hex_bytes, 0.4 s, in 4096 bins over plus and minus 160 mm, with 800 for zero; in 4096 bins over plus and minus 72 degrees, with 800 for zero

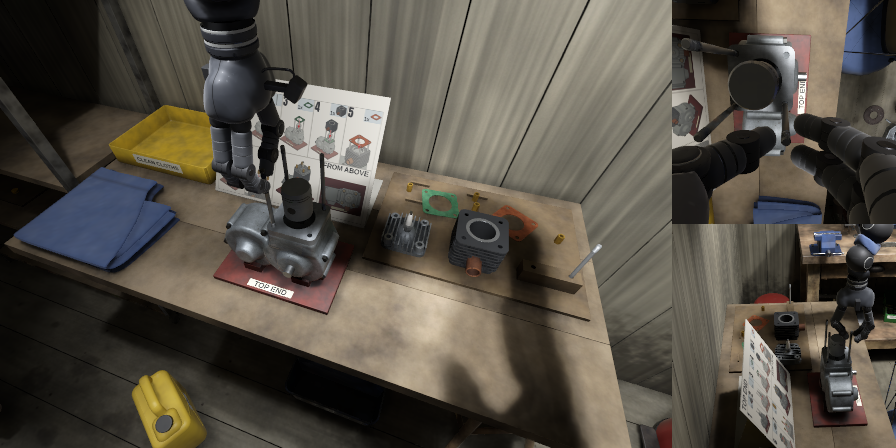R -118 322 405, 0 100 0, -36 0 -93, 14, tips 0 -18 176, 15 18 178, -15 17 178. Base. Camera 606, 0 74 68, 100 0 0

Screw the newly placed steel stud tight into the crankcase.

80A8487FA80880332EE91800800800800800800800800800800800800
